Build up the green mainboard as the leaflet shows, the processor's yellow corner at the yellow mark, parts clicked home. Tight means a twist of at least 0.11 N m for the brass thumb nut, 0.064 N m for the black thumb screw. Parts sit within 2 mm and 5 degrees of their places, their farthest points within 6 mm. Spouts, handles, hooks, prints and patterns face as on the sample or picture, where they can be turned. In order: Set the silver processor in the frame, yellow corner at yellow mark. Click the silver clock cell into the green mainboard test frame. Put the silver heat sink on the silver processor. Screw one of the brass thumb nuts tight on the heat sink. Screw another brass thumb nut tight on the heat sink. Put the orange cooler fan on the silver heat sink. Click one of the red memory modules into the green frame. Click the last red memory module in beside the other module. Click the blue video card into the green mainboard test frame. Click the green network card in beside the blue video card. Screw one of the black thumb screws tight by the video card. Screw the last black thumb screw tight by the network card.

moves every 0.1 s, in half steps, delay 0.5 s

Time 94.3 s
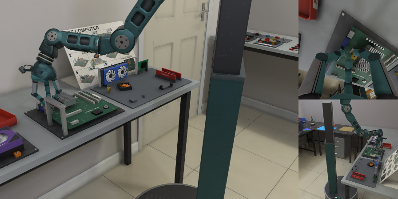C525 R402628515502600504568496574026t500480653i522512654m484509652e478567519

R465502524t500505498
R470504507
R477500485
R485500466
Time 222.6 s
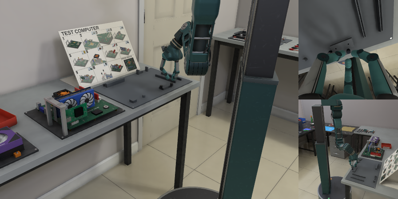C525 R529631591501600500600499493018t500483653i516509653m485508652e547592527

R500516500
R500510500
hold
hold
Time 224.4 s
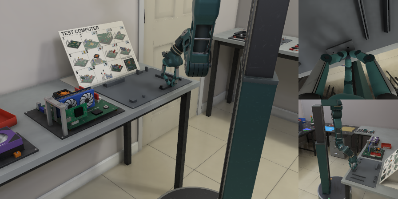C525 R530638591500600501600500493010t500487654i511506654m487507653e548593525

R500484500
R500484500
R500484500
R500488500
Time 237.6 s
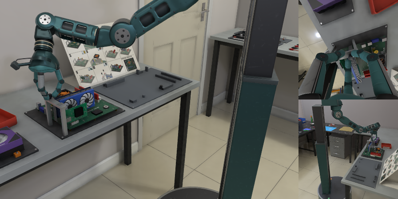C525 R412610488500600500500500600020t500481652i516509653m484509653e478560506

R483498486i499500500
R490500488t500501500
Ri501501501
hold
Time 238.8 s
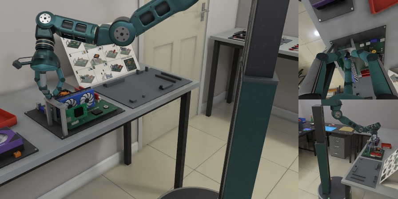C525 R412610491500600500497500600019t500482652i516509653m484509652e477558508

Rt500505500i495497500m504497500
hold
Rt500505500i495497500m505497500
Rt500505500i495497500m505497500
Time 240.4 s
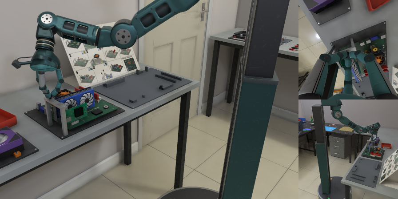C525 R411610491500600500512500599007t500488652i510506652m489506652e479561508

hold
hold
Rt500513493i482490488m517490489
Rt500505498i494496497m506496497
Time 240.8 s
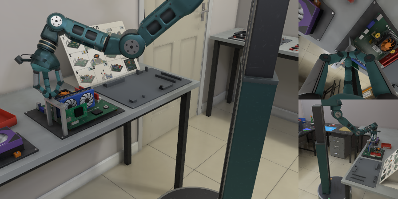C525 R412610491500600500560500580007t500488652i510506652m489506652e486569506

Rt500499500i501500500m499500500
Rt500499500
Rt500499499i501501499m499501499
Rt500498499i502501499m498501499
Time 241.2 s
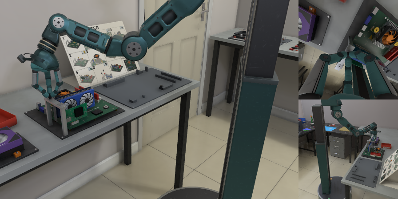C525 R412610491501600500568500573007t500488652i510506652m489506652e487570505

Rt500495500i506503500m496502500
Rm495503500
Rm497502500
hold
hold
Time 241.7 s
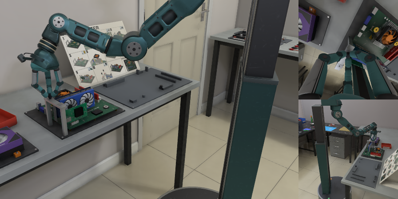C525 R411610491500600500569500572012t500485652i512507653m487507652e487570505

Rm500500501
hold
hold
R508486506500502503500
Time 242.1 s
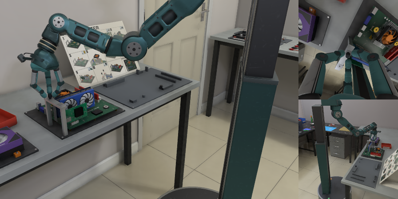C525 R411610491500600500569500572022t500480652i517510653m483510652e487570505

R518476516499504508500
R542484538499508517500
R569498560498514525500
R585506570498516528500
R586510571499516527500
R583514571501516526500
R582516570502516522500
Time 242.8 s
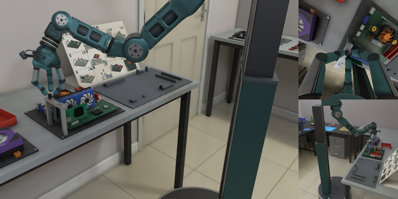C525 R413607492497600500570502571023t500480652i517510653m483510653e489572506

R582516570504516517500
R582516570504516515500
R582516570505518509500
R581516568505518506500
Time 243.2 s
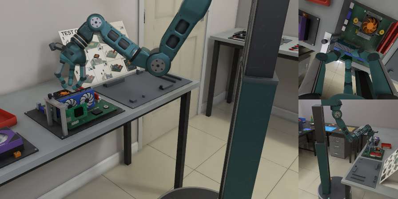C525 R429608507477597500576518563023t500480652i517510653m483510653e513587511

R579518569507518502500
R579518569506518498500
R578516568506518495500
R579514569506518495500
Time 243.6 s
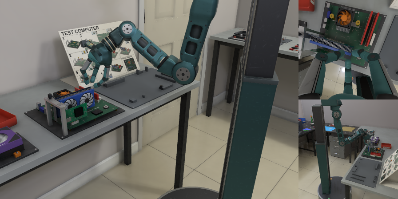C525 R447611522463593505579529554023t500480652i517510653m483510653e538594511

R579516569505518491500
R578516571501518486500
R578516571497518481500
R576514572493518480500
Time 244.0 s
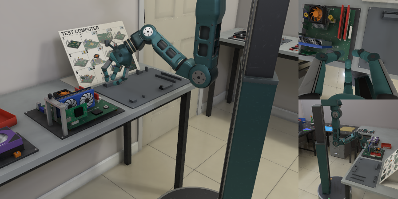C525 R465614538461591514585529543023t500480652i517510653m483510653e552595504

R577516573489518478500
R577518573486516478500
R576520572482516479500
R572524567479516478500
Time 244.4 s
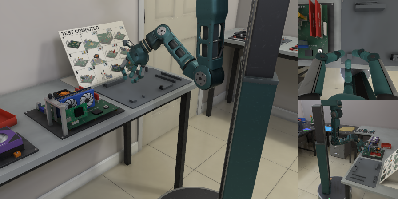C525 R483617553469593521592523532023t500480652i517510653m483510653e554594499

R560526556480512483500
R543526542485510489500
R527524527492506494500
R517520514495504497500
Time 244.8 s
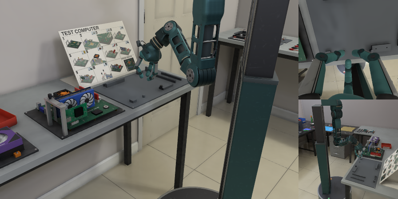C525 R500621569485598516598511519023t500480652i517510653m483510653e548595507

R508516506
R503512503
hold
hold
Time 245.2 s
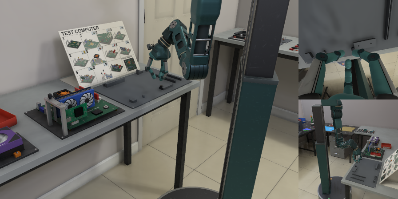C525 R514627581498600503600502508023t500480652i517510653m483510653e545594520

hold
hold
hold
hold
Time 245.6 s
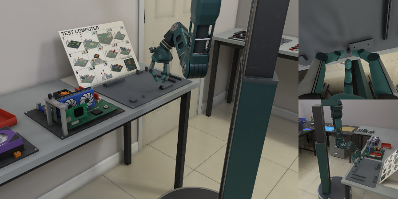C525 R516631583499600500600501506023t500480652i517510653m483510653e545593522

hold
R497502500
hold
R500500500
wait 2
R502508499499500498500
R503518497
R503526497
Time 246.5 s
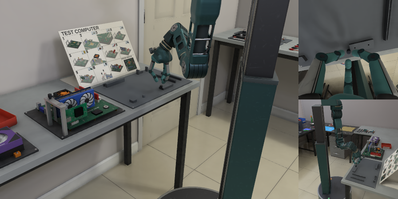C525 R516631583499600500600501506023t500480652i517510653m483510653e545593521

R502528499
R502524499
R500516500
R500508500
hold
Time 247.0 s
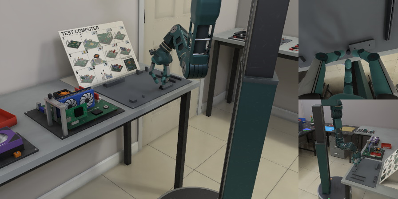C525 R516634582500600500600500506023t500480652i517510653m483510653e545594521

hold
Rt500503500i497498500m503498500
Rt500505500i495497500m505497500
Rm505497500
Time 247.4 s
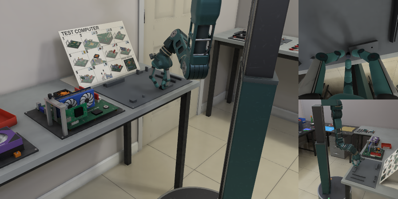C525 R517638582500600500600500506023t500480652i517510653m483510653e545594520

Rt500505500i495497499m505497499
Rt500505500i495497499m505497499
Rt500503500i497499500m503498500
Rt500503498i495497497m505497497
Rt500506496i490494494m510494494
Rt500509495i487493492m513492492
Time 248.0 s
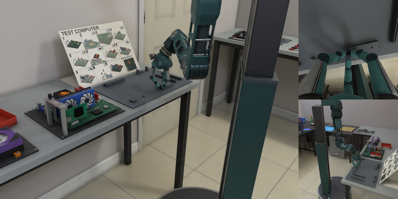C525 R517638582500600500600500506014t500484652i514508653m487508653e545594520

R500496500t500509495
R500492500m512493493
R500488500
R500484500
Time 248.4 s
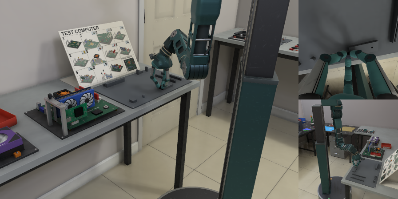C525 R517638582500600500600500506010t500486653i512507653m489507653e545594520

R500482500
R500486500
R500492500
hold
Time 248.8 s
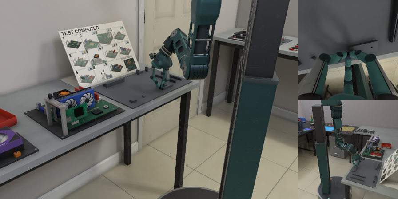C525 R517637582500600500600500506008t500487652i511506652m489506652e545594520

hold
hold
R488490489500494500500
R475480474500488500500
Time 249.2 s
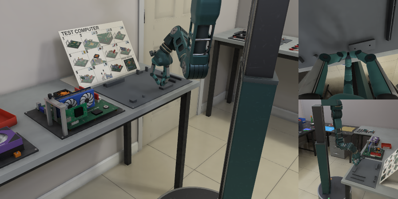C525 R517634582500600500600500506008t500487652i511506652m489506652e545594520

R457474452500480500500
R440474435500472500500
R433476426500468500500
R430478423498468501500
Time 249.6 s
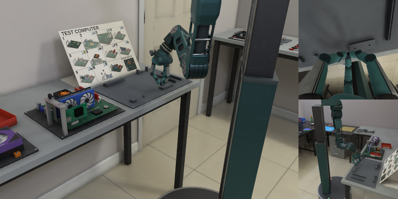C525 R516634582500600500600500507008t500487652i511506652m489506652e545594521

R429478424498466501500
R430480423498466501500
R429480421498466501500
R429480421498468501500
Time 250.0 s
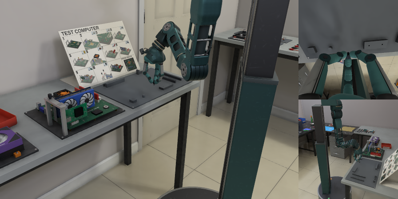C525 R506628571500600500597499524008t500487652i511506652m489506652e544594517

R427480423498468501500
R429480424498466501500
R429480424497466500500
R427480423498466501500
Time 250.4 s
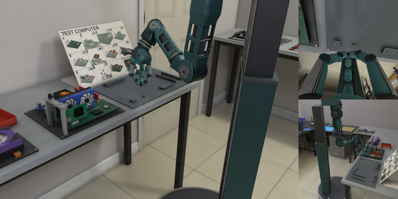C525 R490623553500600501588499548008t500487652i511506652m489506652e542594515

R427480423498466501500
R427478423498466501500
R427478423498468501500
R430480423498468501500
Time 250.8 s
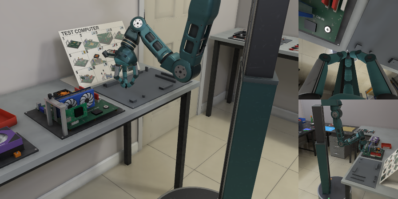C525 R475619536500600501573499569008t500487652i511506652m489506652e536594515

R430480423498466501500
R429480424498466501500
R429480424498468501500
R430480423498468501500
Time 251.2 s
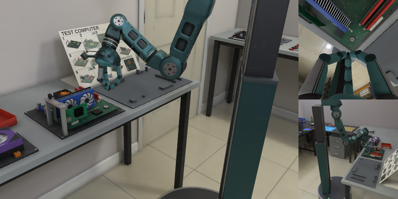C525 R459614519500600501553499585008t500487652i511506652m489506652e524591516

R431480424498468501500
R435484429498468501500
R447488440498474501500
R460492455500482500500
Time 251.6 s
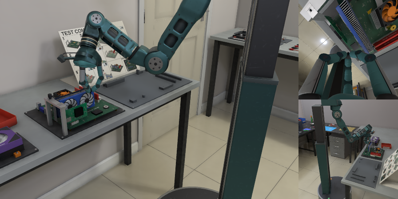C525 R443610502500600500529499596008t500487652i511506652m489506652e508585513

R474498472500488500500
R483504483500492503500
R494508492
R499508498
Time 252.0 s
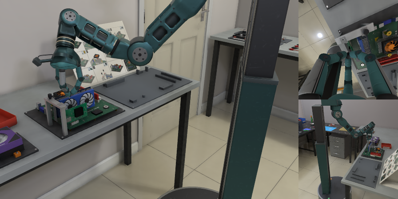C525 R429606486501600500506500600008t500487652i511506652m489506652e492575506

hold
hold
hold
hold
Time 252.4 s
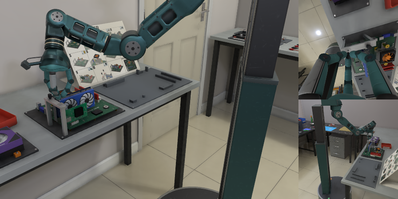C525 R423607480500600500497500600008t500487652i511506652m489506652e486568502

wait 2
R500502503499498498500
R500504503
R500506503500500500500
R501508502
R500508500
R500508500
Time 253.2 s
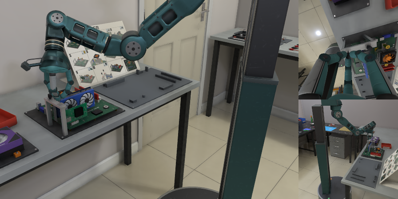C525 R423607480500600500497500600008t500487652i511506652m489506652e486569502

R500508500
R502510499
R502514499
R498500501
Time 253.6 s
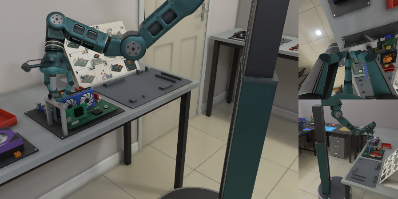C525 R423609480500600500497500600008t500487652i511506652m489506652e486569503

R498500501
hold
hold
hold
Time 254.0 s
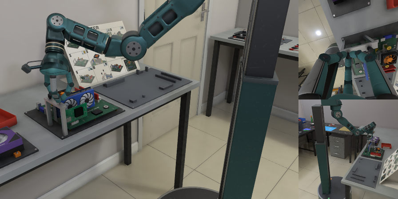C525 R423610480500600500497500600008t500487652i511506652m490506652e486569503

hold
R500504500
R500508500
hold
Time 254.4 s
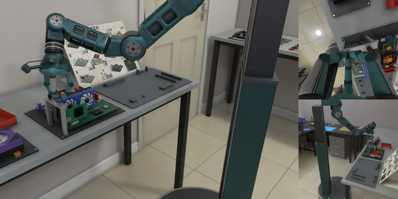C525 R423610480500600500497500600008t500487651i511506652m490506652e486569503

R499508498
R500508497
hold
R503508497
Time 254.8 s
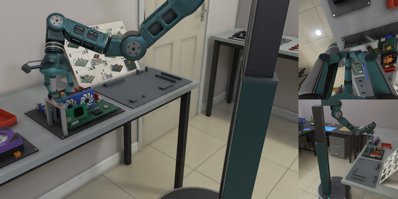C525 R423610480500600500497500600008t500487651i511506652m490506652e486569503

R504508499
R504508502
R503508503
R500508503
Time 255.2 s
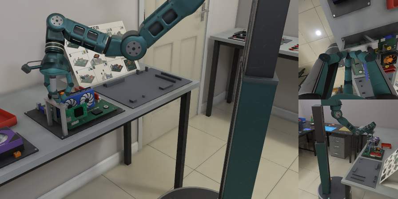C525 R423610480500600500497500600008t500487651i511506652m490506652e486569503

R498508504
R497506503
R497506500
R497508497
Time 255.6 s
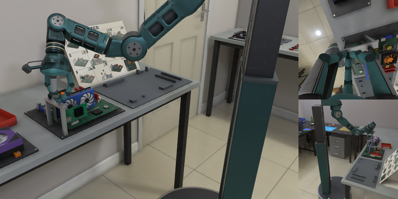C525 R424610480500600500497500600008t500487651i511506652m490506652e487569503

R499508496
R502506496
R503506497
R504508499
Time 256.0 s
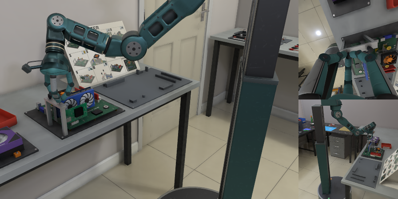C525 R423610480500600500497500600008t500487651i511506652m490506652e486569503

R506508500
R505506503
hold
R498508501
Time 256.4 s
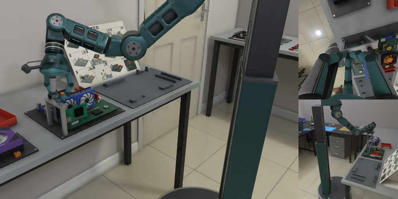C525 R423610480500600500497500600008t500487651i511506652m490506652e486569502

R497508500
hold
hold
R500500500
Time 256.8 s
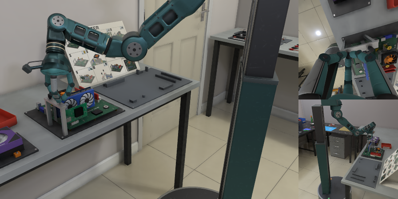C525 R424610480499600500497500600008t500487651i511506652m490506652e487569503

R500492500t500507497i489493494m512493492
R500490500
R500492500500502500500
hold
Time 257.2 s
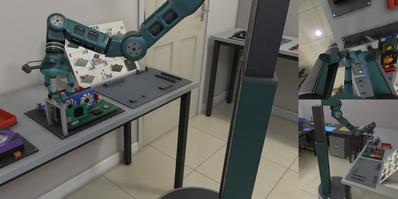C525 R423610480500600500497500600008t500487651i511506652m490506652e486569503

R500498500
hold
hold
hold
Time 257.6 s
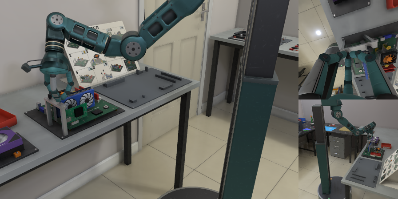C525 R423609480500600500497500600008t500487652i511506652m490506652e486569503

hold
R499500498
R499502498
R499506498
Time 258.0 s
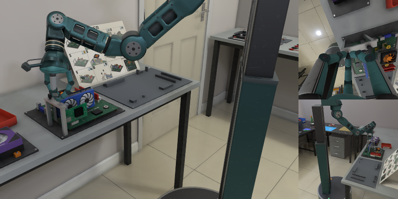C525 R423608480500600500498500600008t500487652i511506652m490506652e486569503

R502508499
R503508500
R500508500t500508496i489492493m512493493
R500508500i489492493
R500508500i489492493
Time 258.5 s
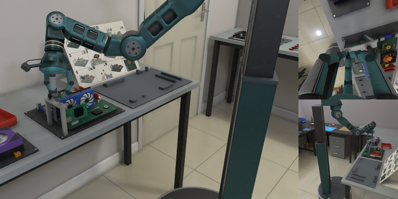C525 R423608480500600500498500600008t500487652i511506652m490506652e486568503

R500508500i489492493
Ri490492494
R499508498i490492494
Ri489492494
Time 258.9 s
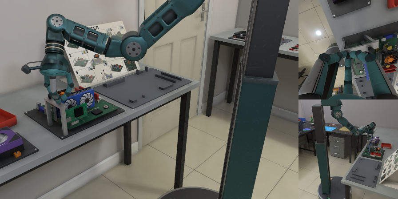C525 R423610480500600500498500600008t500487652i511506652m490506652e486569502

R499500498i490492494
Ri490492494
Ri489492493
Ri489492494
Ri489492494
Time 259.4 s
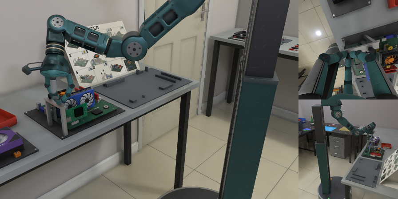C525 R423611480500600500498500600008t500487651i511506652m489506652e487569503

Ri489492494
R499502498500508500500i489492493
R497502500500534500500i489492493
R498502501500556500500i489492493
R498502501501566502500i490492494
R498504501501568502500i490492494
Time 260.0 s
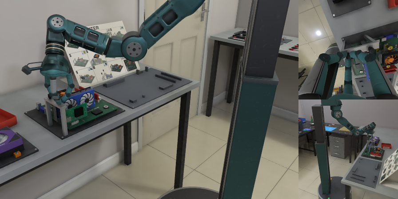C525 R423611480500600500498500600008t500487651i511506652m489506652e487569502

R498504501500568500500i490492494
R498504501500568500500i490492494m512492493
R498504501500568500500i490492494m512492493
R498504501500560500500i490492494m512492493
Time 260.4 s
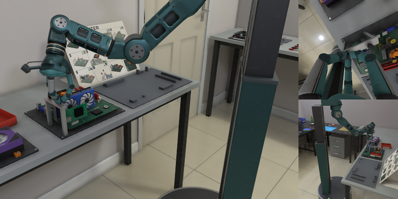C525 R423611480500600500520500598008t500487651i511506652m489506652e490572502

R498504501500534500500i490492494m512492493
Ri490492494m512492493
Ri490492494m512492493
Ri490492494m512492493
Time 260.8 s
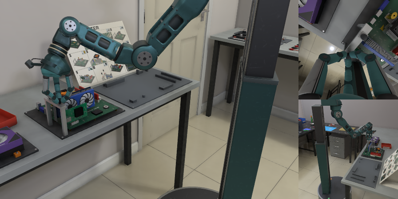C525 R423611480500600500566500575008t500487651i511506652m489506652e496577501

Ri490492494m512492493
Ri490492494m512492493
Rt500505498i493495496m508495496
Rt500501499i498499499m502499499
